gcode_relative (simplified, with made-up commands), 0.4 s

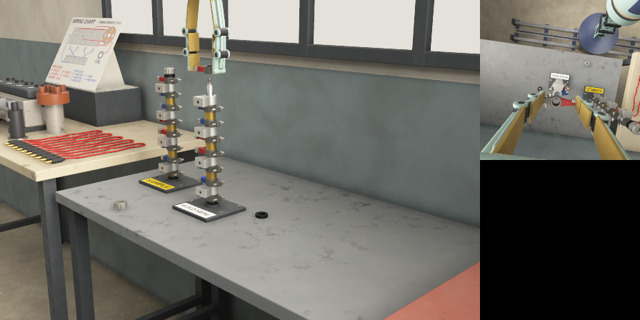R 614 -395 1091, 0 0 -100, 1 100 0, 82. Camera -299 -1497 1227, 66 71 -26, 73 -68 -1

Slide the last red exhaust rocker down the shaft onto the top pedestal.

G91 G1 X-1.2 Y0.6 Z-4.3 A0.0 B0.0 C0.0 S72.4
